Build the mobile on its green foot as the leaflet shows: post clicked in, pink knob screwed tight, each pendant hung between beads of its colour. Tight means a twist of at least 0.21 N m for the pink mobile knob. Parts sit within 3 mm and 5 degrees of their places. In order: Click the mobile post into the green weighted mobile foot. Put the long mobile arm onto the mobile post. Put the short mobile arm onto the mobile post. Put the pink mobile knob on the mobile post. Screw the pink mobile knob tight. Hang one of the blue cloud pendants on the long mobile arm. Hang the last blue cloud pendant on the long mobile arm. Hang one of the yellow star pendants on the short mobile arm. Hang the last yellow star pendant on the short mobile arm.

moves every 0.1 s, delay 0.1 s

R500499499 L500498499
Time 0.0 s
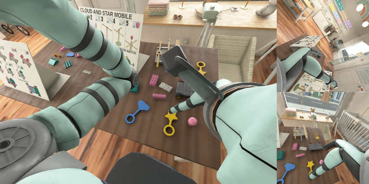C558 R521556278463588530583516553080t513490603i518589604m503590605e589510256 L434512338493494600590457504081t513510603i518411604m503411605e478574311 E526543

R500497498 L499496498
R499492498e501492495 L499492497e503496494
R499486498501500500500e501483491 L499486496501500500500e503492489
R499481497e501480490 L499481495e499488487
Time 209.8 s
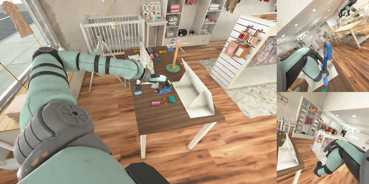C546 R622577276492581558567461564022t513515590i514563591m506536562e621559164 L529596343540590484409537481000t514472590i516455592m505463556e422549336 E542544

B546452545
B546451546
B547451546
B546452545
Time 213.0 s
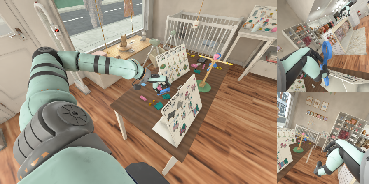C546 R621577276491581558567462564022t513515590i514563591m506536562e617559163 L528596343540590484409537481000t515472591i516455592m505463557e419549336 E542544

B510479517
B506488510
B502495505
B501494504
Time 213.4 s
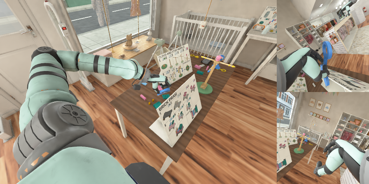C546 R620577276491581558567462564022t513515590i514563591m506536562e615559162 L528596343540590484409537481000t515472591i516455592m505463557e418549337 E542544

B503486509
B506478515
B508470521
B510461526
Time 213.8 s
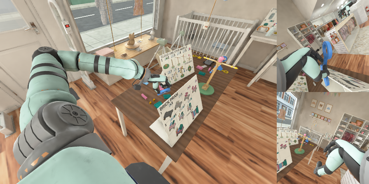C546 R622576276492581558566461564022t513515590i514563591m506536562e621559161 L530596342540590484409537481000t515472591i516455592m505463557e423549335 E542544

B512454530
B514449535
B515444539
B516440541
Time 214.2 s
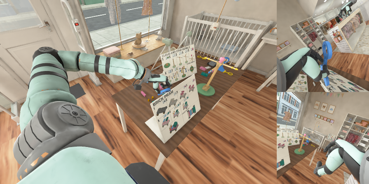C546 R622577276492581558567461564022t513515590i514563591m506536562e616559162 L529596343540590484409537481000t515472591i516455592m505463557e420549338 E542544

B518438543
Lt499497499 B519436544
B518435544
B518435544
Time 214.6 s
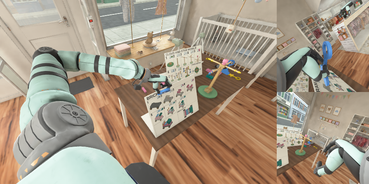C546 R621577276492581558567461564022t513515590i514563591m506536562e621559162 L529596343540590484409537481000t515472591i516455592m505463557e422549334 E542544

B518437543
B516440541
B515445537
B514450534
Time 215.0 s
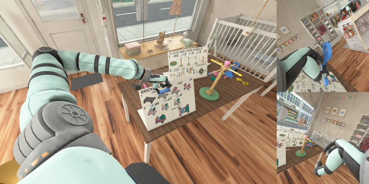C546 R621577276491581558567462564022t513515590i514563591m506536562e619559163 L529596343540590484409537481000t514472591i516455592m505463557e420549336 E542544

B512456530
B509463525
B507471520
B506480514
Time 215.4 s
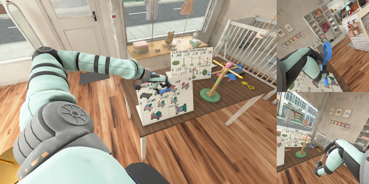C546 R621577276491581558567462564022t513515590i514563591m506536562e616559163 L528596343540590484409537481000t514472591i516455592m505463557e419549337 E542544

B503488508
B502495504
B504495505
B510490510
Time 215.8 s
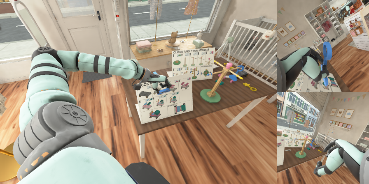C546 R621577276491581558567461564022t513515590i514563591m506536562e617559163 L529596343540590484409537481000t514472591i516455592m505463557e419549337 E542544

B516484516
B523477522
B529471528
B534466533
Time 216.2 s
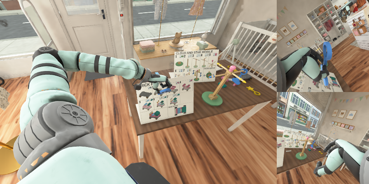C546 R622577276492581558566461564022t513515590i514563591m506536562e621559163 L530596343540590484409537481000t514472591i516455592m505463557e423549337 E542544

B538463537
B542459541
B545456544
B547455546
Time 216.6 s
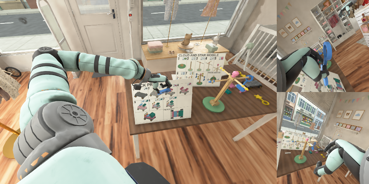C546 R622577276492581558567461564022t513515590i514563591m506536562e622559164 L529596343540590484409537481000t514472591i516455592m505463557e422549336 E542544

B548454547
B548453547
B547453547
B546455545
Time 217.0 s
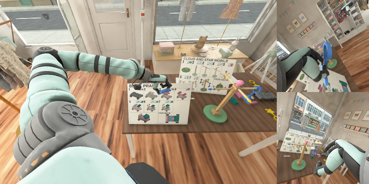C546 R621577276491581558567462564022t513515590i514563591m506536562e616559162 L529596343540590484409537481000t514472591i516455592m505463557e420549338 E542544

B544458542
B540461539
B535465535
B530470530
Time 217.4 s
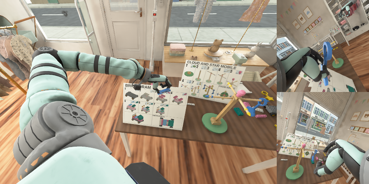C546 R621577276491581558567462564022t513515590i514563591m506536562e618559163 L529596343540590484409537481000t514472591i516455592m505463557e420549336 E542544

B525475525
B519480519
B513487513
B507494507
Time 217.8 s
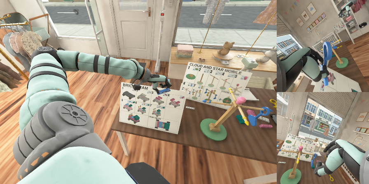C546 R621577276491581558567462564022t513515590i514563591m506536562e616559162 L528596342540590484409537481000t514472591i516455592m505463557e418548337 E542544

hold
hold
Lt502497499
hold
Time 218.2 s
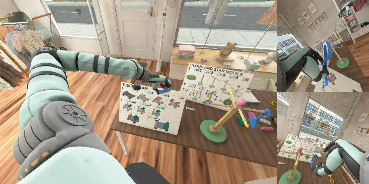C546 R621577276492581558566461564022t513515590i514563591m506536562e616559161 L529596342540590484409537481000t514472591i516455592m505463557e420549337 E542544

hold
hold
hold
hold
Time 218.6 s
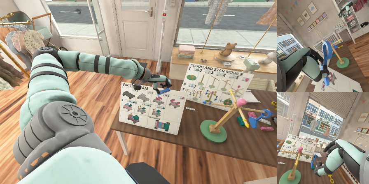C546 R621577276491581558567462564022t513515590i514563591m506536562e616559162 L529596343540590484409537481000t515472591i516455592m505463557e419549337 E542544

hold
B501498502
B505492507
B511484514
